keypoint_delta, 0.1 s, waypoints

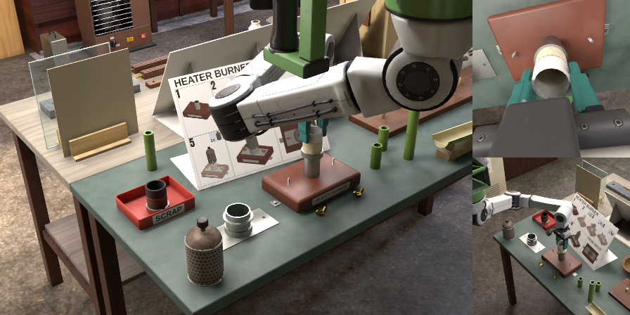R 172 751 1362, 0 100 0, 80 0 60, 46. Base. Camera 911, -1 51 86, 100 3 0

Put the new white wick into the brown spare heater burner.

R500517499504500504497500498 B500500500
